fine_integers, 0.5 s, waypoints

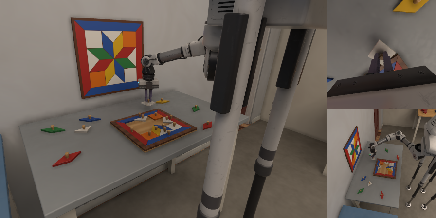R 798 -133 64, 1 -1 -100, -44 -90 0, 12. Base. Camera -80 493 449, 70 -60 -38, -64 -77 3
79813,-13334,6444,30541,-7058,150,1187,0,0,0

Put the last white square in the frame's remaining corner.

68343,3122,7587,29575,-10333,120,5,0,1,1
